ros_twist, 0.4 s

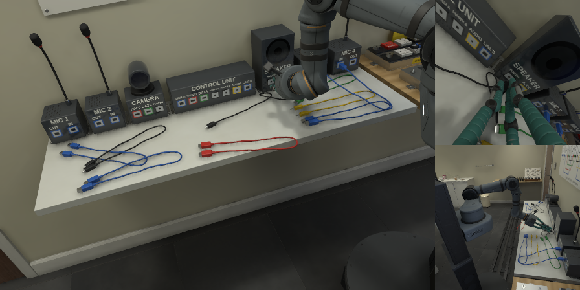R 552 -241 817, 53 -71 -47, 28 -37 89, 16. Base. Camera 268 745 1389, 38 -68 -63, -91 -40 -11

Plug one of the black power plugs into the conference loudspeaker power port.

twist: {linear: {x: 0.030, y: -0.038, z: -0.002}, angular: {x: 0.01, y: 0.00, z: -0.02}}
gripper: {position: 0.007}
cmd_vel: {linear: {x: 0.000, y: 0.000}, angular: {z: 0.000}}
